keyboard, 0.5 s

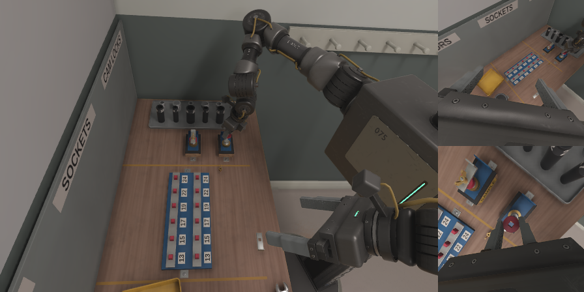R 98 820 771, -21 97 15, 60 1 80, 32. L 157 419 201, -66 62 41, 68 26 69, 110. Base. Camera 935, 6 76 65, 100 -7 0

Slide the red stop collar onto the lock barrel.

R> f4 w4 e1 x32
